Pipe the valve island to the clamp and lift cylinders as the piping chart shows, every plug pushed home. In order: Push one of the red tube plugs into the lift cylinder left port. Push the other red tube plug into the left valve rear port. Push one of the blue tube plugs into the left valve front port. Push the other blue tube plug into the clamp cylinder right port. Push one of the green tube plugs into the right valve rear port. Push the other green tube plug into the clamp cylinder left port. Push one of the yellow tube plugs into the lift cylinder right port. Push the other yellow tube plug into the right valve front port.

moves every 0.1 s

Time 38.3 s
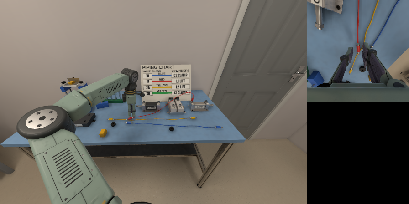C534 R462607377491600497534500406026e426554298

hold
hold
hold
R501507500500497500492
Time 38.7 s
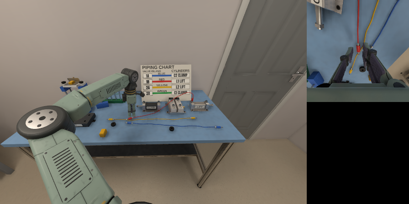C534 R462607377492600497534500406026e426554298

R501514500500494500500
R501518500
R500517500
R500514499
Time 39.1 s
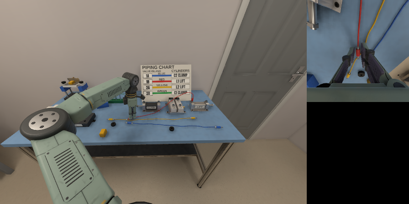C534 R462613377492600497539500408018e426556299

R500510499
R500505500
hold
R500503501500500499482
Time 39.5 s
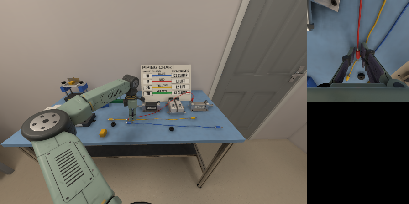C534 R462615377492600497539500408018e425558299

hold
R500502500500500500500
hold
hold
